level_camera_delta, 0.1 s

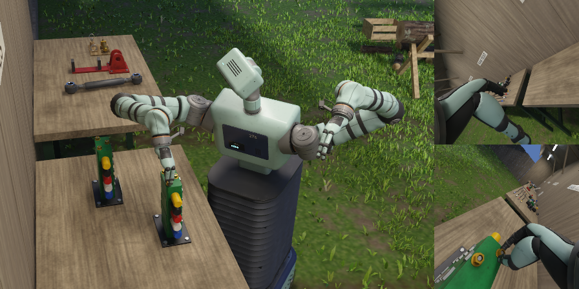R -116 927 1335, -1 100 0, 28 0 -96, 1, tips 10 30 104, 15 49 104, 5 38 52. L 346 758 1261, -15 94 -30, 43 33 84, 81, tips 13 11 103, 20 -88 105, 5 -90 105. Base. Camera 1157, 2 51 86, 100 -4 0

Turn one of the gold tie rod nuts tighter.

R500500500500512500499t508526488i503476488m500500500 L500500500500500500500t500500500i500498499m500500500 B500500500
